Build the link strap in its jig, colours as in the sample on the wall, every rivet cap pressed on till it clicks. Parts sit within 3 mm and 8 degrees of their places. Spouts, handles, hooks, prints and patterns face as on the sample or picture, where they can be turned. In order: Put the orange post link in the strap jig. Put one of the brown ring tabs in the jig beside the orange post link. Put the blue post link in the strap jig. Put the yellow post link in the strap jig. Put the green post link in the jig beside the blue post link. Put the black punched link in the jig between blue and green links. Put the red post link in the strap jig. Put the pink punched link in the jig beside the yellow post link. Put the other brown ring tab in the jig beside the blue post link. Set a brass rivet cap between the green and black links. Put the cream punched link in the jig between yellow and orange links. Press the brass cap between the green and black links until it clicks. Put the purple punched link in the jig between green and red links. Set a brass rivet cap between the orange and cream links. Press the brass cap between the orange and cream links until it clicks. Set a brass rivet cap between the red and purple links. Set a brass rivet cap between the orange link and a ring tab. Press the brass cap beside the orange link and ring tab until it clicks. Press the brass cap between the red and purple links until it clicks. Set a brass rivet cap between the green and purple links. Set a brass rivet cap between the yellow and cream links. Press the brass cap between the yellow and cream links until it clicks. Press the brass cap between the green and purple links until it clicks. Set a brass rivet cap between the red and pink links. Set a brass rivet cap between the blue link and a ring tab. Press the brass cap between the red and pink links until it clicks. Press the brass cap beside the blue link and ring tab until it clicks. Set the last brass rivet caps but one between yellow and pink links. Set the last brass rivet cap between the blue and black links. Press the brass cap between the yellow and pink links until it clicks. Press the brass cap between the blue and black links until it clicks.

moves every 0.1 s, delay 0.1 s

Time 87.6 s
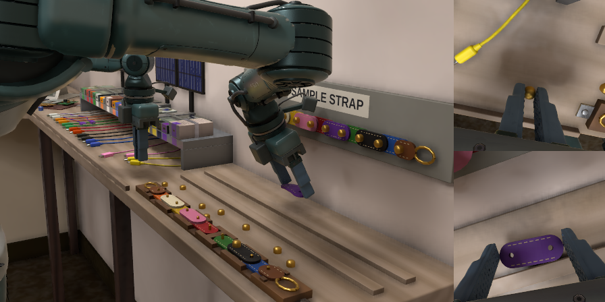C514 R533581495542589519540500408071e520511413 L453583549500600500550500414012e378522552

R477500476500498500500 L512500470
R469500467500497500500 L517500459
R462500461500497500500 L520500449
R459500457500497500500 L522499444e536524494
R457499455500497500500 L524499442
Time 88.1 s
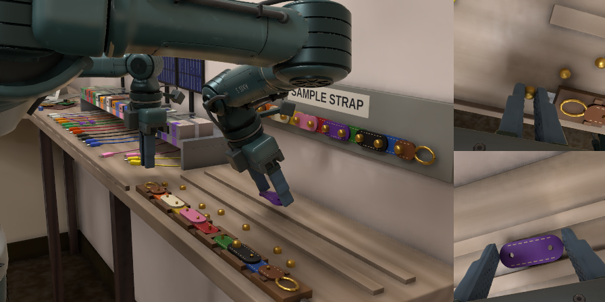C514 R519581480542588521544500410071e525510402 L461582529500600500550500414012e390532550

R458500456500497500500 L523500443
R463500462500497500500 L521500448
R470500469499498501500 L518499457
R480500480499498501500 L513500469e527506491
R489501488 L507500481e518496498
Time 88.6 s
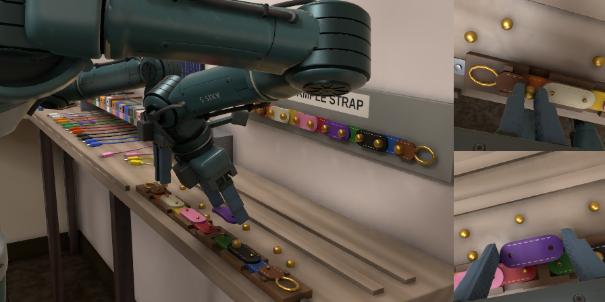C514 R500581461541588523549500413071e527511395 L471582503500600500550500413012e410542543

R495501495 L503500492e509494501
hold
hold
hold
L500500500
hold
